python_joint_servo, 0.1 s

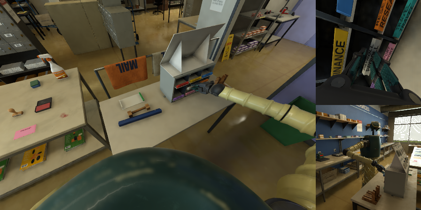R joints 74 57 87 103 -131 -20 123, 871 -208 140, 69 51 -51, -41 -31 -86, 24. Torso joints 764. Base. Head 8 51. Camera 126 9 766, 62 8 -78, 14 -99 0
arm.servo_j([1.288, 1.001, 1.521, 1.791, -2.287, -0.343, 2.141])
arm.gripper.move(0.024)
torso.move(0.764)
base.move(0.000, 0.000, 0.000)
head.move(0.136, 0.897)

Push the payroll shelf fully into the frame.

arm.servo_j([1.292, 0.981, 1.521, 1.772, -2.282, -0.344, 2.138])
head.move(0.138, 0.897)
